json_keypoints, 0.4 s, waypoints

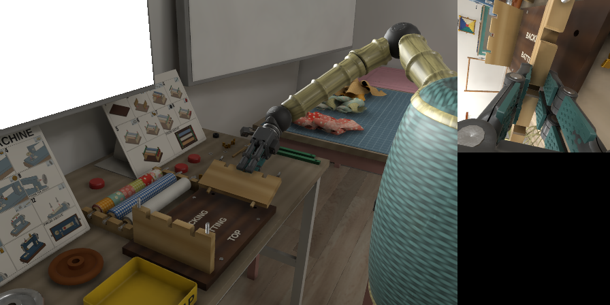R 604 -93 840, -10 90 -42, 5 -42 -91, 18. Base. Camera 19 851 1394, 52 -75 -41, -81 -58 4
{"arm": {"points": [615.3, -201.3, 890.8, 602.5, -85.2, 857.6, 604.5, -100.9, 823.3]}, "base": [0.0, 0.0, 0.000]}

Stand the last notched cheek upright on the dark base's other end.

{"arm": {"points": [607.2, -168.0, 983.8, 597.4, -79.1, 902.6, 600.1, -100.9, 883.5]}}
